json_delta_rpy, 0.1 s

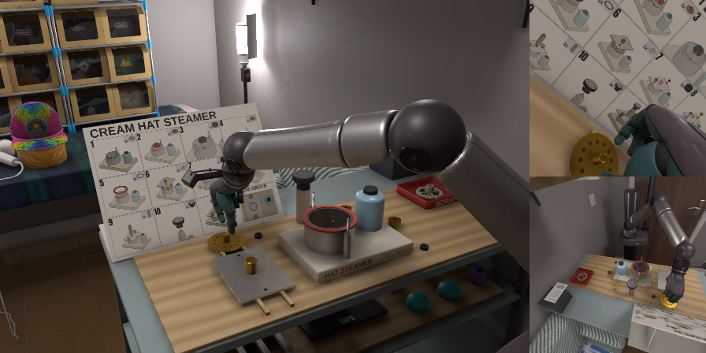R 694 285 66, 1 -7 -100, 100 -9 1, 23, tips 15 21 124, 15 73 125, 6 44 74, -10 41 66, -22 40 59. Base. Camera -161 690 586, 79 -47 -40, -52 -85 -2

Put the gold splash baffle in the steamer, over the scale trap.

{"arm": {"rotation": {"roll": -0.1, "pitch": 0.1, "yaw": 0.0}, "grip": 0.24}}
